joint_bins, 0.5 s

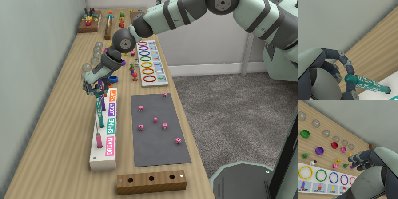R joints 156 30 36 97 58 -17 -18, 546 -266 331, 0 0 -100, 97 -26 0, 81, tips 13 -10 103, 18 89 104, 3 90 105, -11 90 102. L joints 125 8 8 67 27 -20 6, 680 301 168, 0 0 -100, -87 -50 0, 2, tips 10 -28 90, 21 -48 92, 5 -38 60, -8 -35 53. Torso joints 700. Base. Camera 361 940 600, 19 -82 -54, -98 -22 -1

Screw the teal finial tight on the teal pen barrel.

128 128 128 128 128 128 128 255 128 128 128 128 128 128 128 128 128 128 128 128 128 128 128 128 128 128 128 17 124 135 130 132 121 130 128 128 128 128 128 128 128 128 128 128
